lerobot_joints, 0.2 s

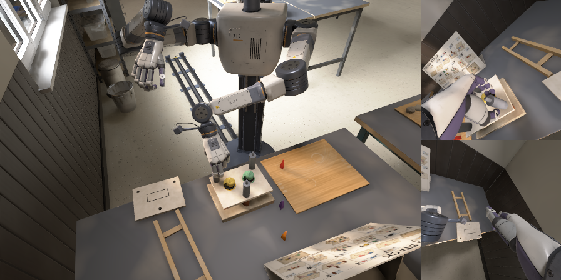R joints 97 49 -61 108 71 -104 57, 540 -230 442, 0 0 -100, 99 -11 0, 0, tips 65 95 80, 23 81 105, 5 84 111, -13 79 106, -32 69 91. L joints 90 -2 -106 67 61 -88 109, 636 -30 153, -2 3 -100, -81 -59 0, 35, tips 15 -22 124, 24 -72 125, 7 -72 125, -10 -41 64, -22 -39 58. Torso joints 709. Base. Camera 1163 162 878, -66 -25 -71, -27 96 -8
{"right_j1.pos": 97.2, "right_j2.pos": 49.2, "right_j3.pos": -61.0, "right_j4.pos": 108.2, "right_j5.pos": 71.1, "right_j6.pos": -104.1, "right_j7.pos": 56.9, "right_grip.pos": 0, "right_thumb_x.pos": 64.8, "right_thumb_y.pos": 95.5, "right_thumb_z.pos": 79.7, "right_index_x.pos": 23.0, "right_index_y.pos": 80.6, "right_index_z.pos": 105.1, "right_middle_x.pos": 4.8, "right_middle_y.pos": 84.0, "right_middle_z.pos": 110.8, "right_ring_x.pos": -13.4, "right_ring_y.pos": 78.5, "right_ring_z.pos": 105.7, "right_little_x.pos": -31.5, "right_little_y.pos": 68.7, "right_little_z.pos": 90.9, "left_j1.pos": 90.3, "left_j2.pos": -1.7, "left_j3.pos": -106.1, "left_j4.pos": 66.8, "left_j5.pos": 61.2, "left_j6.pos": -87.7, "left_j7.pos": 108.5, "left_grip.pos": 37, "left_thumb_x.pos": 15.1, "left_thumb_y.pos": -21.8, "left_thumb_z.pos": 124.0, "left_index_x.pos": 23.5, "left_index_y.pos": -72.1, "left_index_z.pos": 125.0, "left_middle_x.pos": 6.7, "left_middle_y.pos": -72.0, "left_middle_z.pos": 125.0, "left_ring_x.pos": -10.3, "left_ring_y.pos": -41.2, "left_ring_z.pos": 64.1, "left_little_x.pos": -21.9, "left_little_y.pos": -39.3, "left_little_z.pos": 58.3, "t1.pos": 709.4, "forward.pos": 0.0, "left.pos": 0.0, "turn_left.pos": 0.0}

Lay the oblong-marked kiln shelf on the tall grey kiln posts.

{"right_j1.pos": 97.2, "right_j2.pos": 49.2, "right_j3.pos": -61.0, "right_j4.pos": 108.3, "right_j5.pos": 71.1, "right_j6.pos": -104.1, "right_j7.pos": 56.9, "right_grip.pos": 0, "right_thumb_x.pos": 64.5, "right_thumb_y.pos": 96.0, "right_thumb_z.pos": 79.8, "right_index_x.pos": 23.6, "right_index_y.pos": 80.7, "right_index_z.pos": 105.1, "right_middle_x.pos": 4.9, "right_middle_y.pos": 83.8, "right_middle_z.pos": 110.7, "right_ring_x.pos": -13.5, "right_ring_y.pos": 78.2, "right_ring_z.pos": 105.9, "right_little_x.pos": -31.4, "right_little_y.pos": 69.0, "right_little_z.pos": 91.3, "left_j1.pos": 90.7, "left_j2.pos": -1.6, "left_j3.pos": -105.8, "left_j4.pos": 67.0, "left_j5.pos": 61.4, "left_j6.pos": -88.0, "left_j7.pos": 108.4, "left_grip.pos": 37, "left_thumb_x.pos": 15.2, "left_thumb_y.pos": -20.9, "left_thumb_z.pos": 124.1, "left_index_x.pos": 24.0, "left_index_y.pos": -72.5, "left_index_z.pos": 125.0, "left_middle_x.pos": 6.9, "left_middle_y.pos": -71.9, "left_middle_z.pos": 124.9, "left_ring_x.pos": -10.3, "left_ring_y.pos": -41.1, "left_ring_z.pos": 65.6, "left_little_x.pos": -21.6, "left_little_y.pos": -39.4, "left_little_z.pos": 58.5, "t1.pos": 709.4, "forward.pos": 0.0, "left.pos": 0.0, "turn_left.pos": 0.0}
